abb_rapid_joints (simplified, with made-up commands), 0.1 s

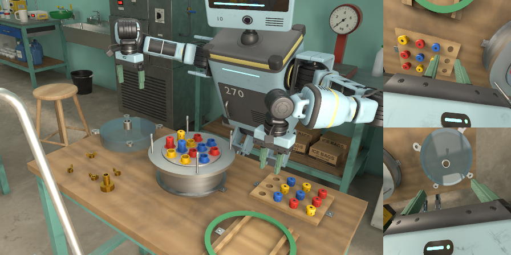R joints 132 63 -81 109 -75 109 -131, 444 -338 1096, 0 0 -100, 0 -100 0, 110. L joints 119 59 -87 108 -86 94 -130, 479 306 972, -1 -1 -100, 1 -100 1, 37. Torso joints 411. Base. Camera 1315 649 1522, -71 -55 -43, -62 79 1
T_ROB_R: MoveAbsJ [131.8,63.1,-81.0,108.8,-75.3,108.9,-131.2], v10, fine, tool0;
T_ROB_R: g_MoveTo 110.0;
T_ROB_L: MoveAbsJ [118.7,58.9,-86.8,108.5,-86.5,94.5,-129.8], v10, fine, tool0;
T_ROB_L: g_MoveTo 37.4;
Set_torso [411.4];
Set_base [0.0,0.0,0.0];

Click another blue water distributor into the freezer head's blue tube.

T_ROB_L: MoveAbsJ [115.0,62.6,-87.9,108.1,-89.6,91.1,-134.0], v300, fine, tool0;
Set_base [0.0,-0.2,0.0];
